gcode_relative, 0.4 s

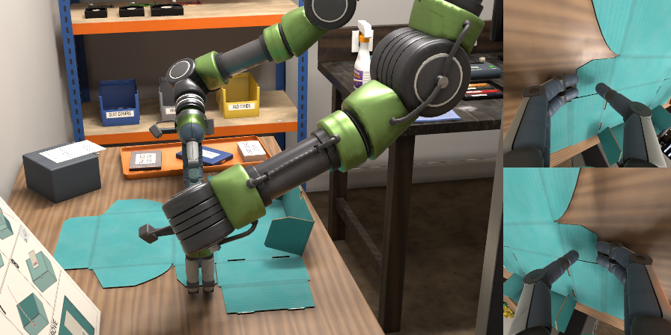R 539 -170 23, -1 42 -91, 3 -91 -42, 25, tips 0 -21 146, 12 21 147, -12 21 147. L 530 166 23, 1 -42 -91, 3 -91 42, 24, tips 0 21 145, 12 -20 146, -12 -20 146. Base. Camera 513 1135 596, -6 -92 -38, -100 8 -2

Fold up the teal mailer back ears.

T1 G91 G1 X0.1 Y5.3 Z5.7 A0.0 B0.0 C0.0 S26.8
T2 G91 G1 X-0.2 Y-4.4 Z5.3 A0.0 B0.0 C0.0 S26.5
